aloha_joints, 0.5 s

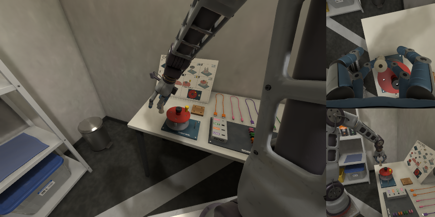R joints -6 13 119 25 36 28, 803 113 159, 23 27 -94, 76 -65 0, 75, tips 18 -46 146, 18 46 147, -18 15 148, -18 -16 148. Torso joints 331. Base. Head -10 39. Camera 321 175 514, 77 -13 -63, -17 -98 0
[-0.103, 0.227, 2.074, 0.432, 0.621, 0.484, 0.60, 0.018, -0.046, 0.146, 0.018, 0.046, 0.147, -0.018, 0.015, 0.148, -0.018, -0.016, 0.148, 0.331, 0.000, 0.000, 0.000, -0.174, 0.677]

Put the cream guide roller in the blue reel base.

[0.140, 0.086, 2.127, 0.437, 0.806, 0.211, 0.60, 0.018, -0.046, 0.146, 0.018, 0.046, 0.147, -0.018, -0.006, 0.138, -0.018, 0.007, 0.138, 0.331, 0.000, 0.000, 0.000, -0.174, 0.677]
